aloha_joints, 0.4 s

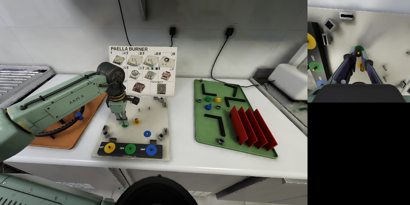R joints -89 104 77 123 -109 -93 -129, 576 166 51, 0 0 -100, 100 6 0, 13. Torso joints 615. Base. Head 3 43. Camera 239 5 488, 73 4 -68, 5 -100 0
[-1.561, 1.815, 1.341, 2.146, -1.895, -1.623, -2.249, 0.11, 0.615, 0.000, 0.000, 0.000, 0.052, 0.750]

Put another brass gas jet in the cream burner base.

[-1.527, 1.708, 1.291, 2.143, -1.841, -1.731, -1.413, 0.00, 0.615, 0.000, 0.000, 0.000, 0.055, 0.749]
